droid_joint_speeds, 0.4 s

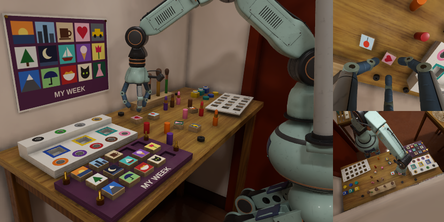R joints -25 35 83 -6 53 -52, 497 245 71, 0 0 -100, 17 99 0, 49, tips 0 -32 147, 28 16 147, -28 16 147. Torso joints 192. Base. Camera -97 951 370, 51 -79 -33, -83 -55 4

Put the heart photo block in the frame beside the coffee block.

[0.01, 0.04, 0.01, 0.00, -0.05, 0.00, 0.66, 0.000, 0.000, 0.000, 0.000, 0.000, 0.000, 0.000, 0.000, 0.000, 0.000, 0.000, 0.000, 0.000]
